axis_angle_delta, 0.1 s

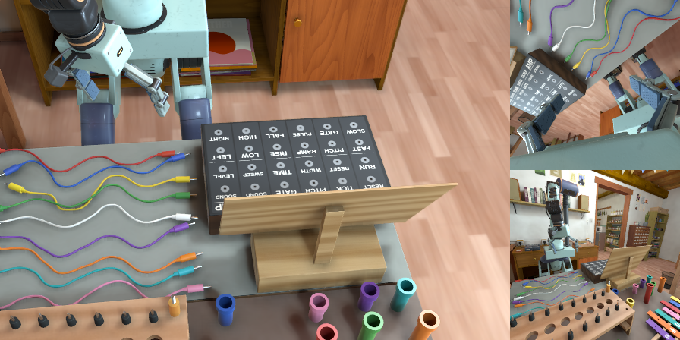R 388 3 188, -15 24 -96, -49 -86 -14, 138. Base. Camera 1192 105 933, -64 11 -76, 11 99 5

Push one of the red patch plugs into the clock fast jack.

position: -0.2 1.0 -2.6; rotation: 0.49 0.42 -0.76 9.0
base: 0.0 0.0 0.0
